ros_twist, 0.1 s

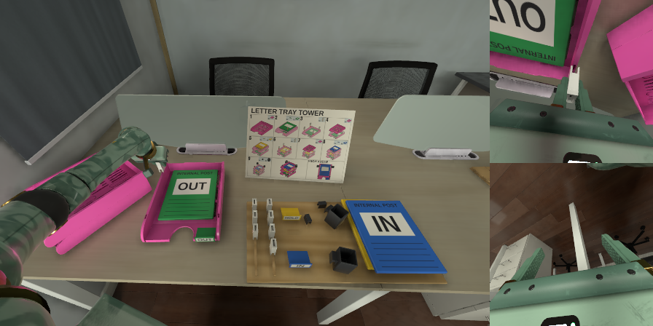R 169 -326 725, 41 0 -91, -2 100 -1, 110. L 558 544 846, 41 16 -90, -37 93 0, 15. Base. Head 20 44. Camera 134 28 1404, 68 25 -69, 34 -94 0

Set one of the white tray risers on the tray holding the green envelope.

right_twist: {linear: {x: 0.000, y: 0.000, z: 0.000}, angular: {x: 0.00, y: 0.00, z: 0.00}}
right_gripper: {position: 0.110}
left_twist: {linear: {x: 0.002, y: 0.003, z: -0.008}, angular: {x: 0.00, y: 0.00, z: 0.00}}
left_gripper: {position: 0.000}
cmd_vel: {linear: {x: 0.000, y: 0.000}, angular: {z: 0.00}}
head: {pan: 0.00, tilt: 0.00}
